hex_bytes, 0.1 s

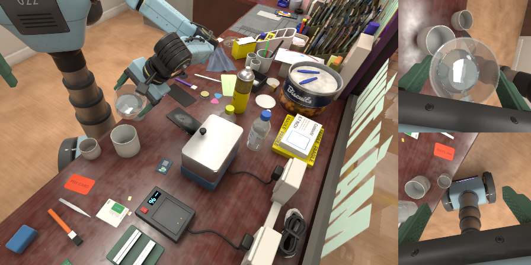R -439 313 366, 0 100 0, -97 0 -23, 110. L -179 454 481, -63 77 3, -67 -56 49, 90. Camera 677, 4 78 63, 100 -5 0

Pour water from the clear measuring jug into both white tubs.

8008008008008008000007D882990C77A7A17F6465
